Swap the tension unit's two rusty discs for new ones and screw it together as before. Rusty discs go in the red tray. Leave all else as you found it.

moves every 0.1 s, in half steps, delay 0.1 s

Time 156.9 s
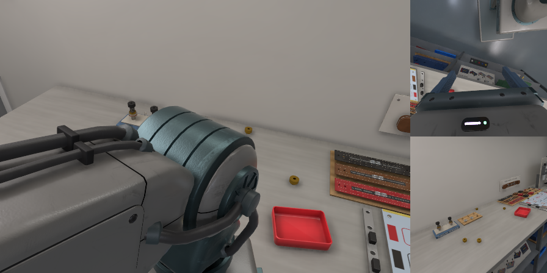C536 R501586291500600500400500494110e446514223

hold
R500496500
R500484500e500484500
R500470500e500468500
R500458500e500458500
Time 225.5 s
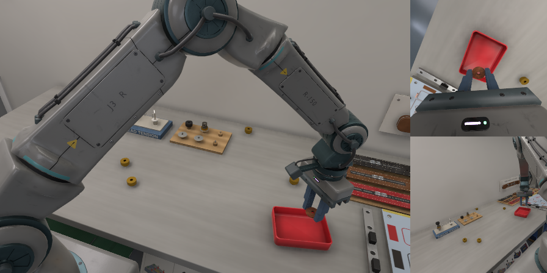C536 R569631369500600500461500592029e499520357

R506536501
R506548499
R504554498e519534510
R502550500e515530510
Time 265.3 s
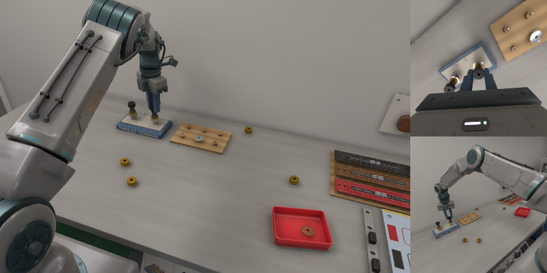C536 R461627477500600500560500420024e461537396

R500500500500612498500
R500500500500614498500
R500500500500614498500
R500500500500612498500
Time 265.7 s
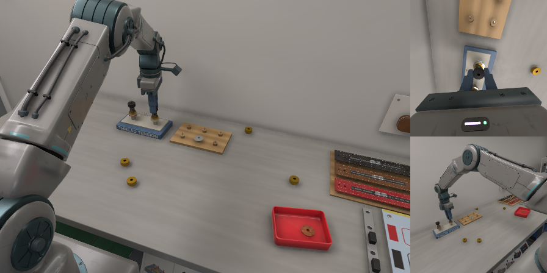C536 R461627477500600500481500402024e455535396

R500500500500612498500
R500498500500612498500
R500498500500614498500
R500498500500614498500
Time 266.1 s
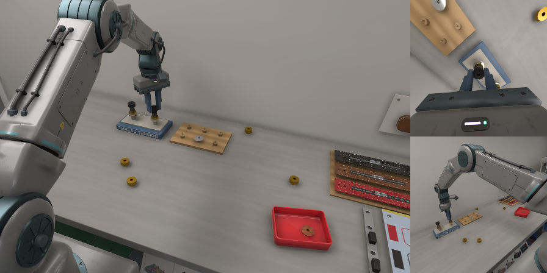C536 R461627477500600500415500448024e450535397

R502498500500612498500e468500503
R502498500500612498500
R502498500500614498500
R502498500500614498500
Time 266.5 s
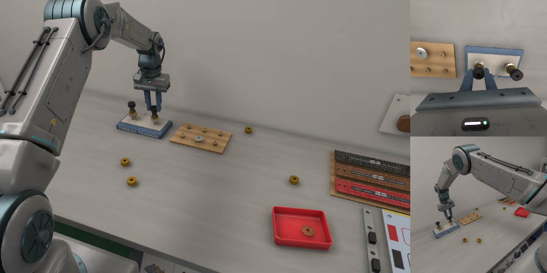C536 R461627477499600500404499529024e444535398

R502498500500612498500
R502498500500612498500
R502498500500612498500
R502498500500612498500
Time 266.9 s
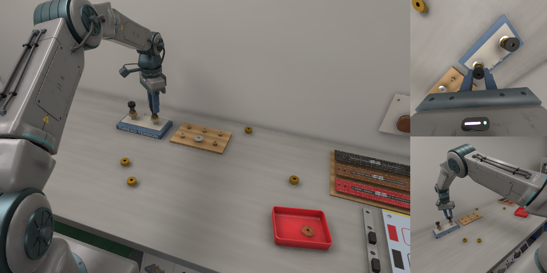C536 R460628477499600500458500591024e439536399

R502496500500614496500
R502496500500614496500
R502496500500612498500
R502496500500612498500
